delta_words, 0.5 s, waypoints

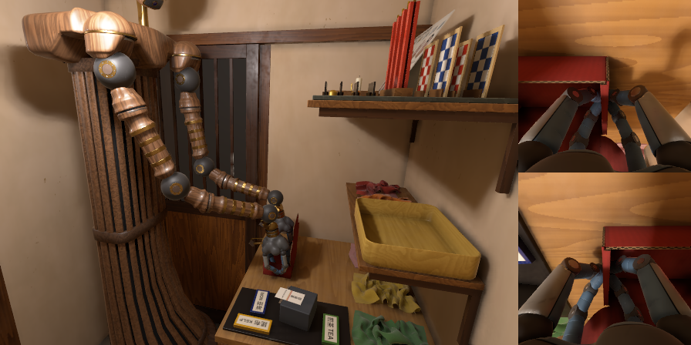R 110 769 1110, 20 98 -6, 85 -15 51, 12, tips 0 -13 174, 21 0 172, 2 19 173, -11 -2 173. L 159 770 1316, 24 97 -6, -49 17 86, 11, tips 0 16 177, 14 -1 177, 1 -14 178, -15 2 177. Base. Camera 1624, 0 26 96, 100 -2 0

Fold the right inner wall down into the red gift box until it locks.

R right 1 away 2 tipnear 1 close 12t500509495i494496497m494490495r513503492 L up 1 near 2 tipaway 0 close 11t503481489i480515487m486524484r520485487 B500500500
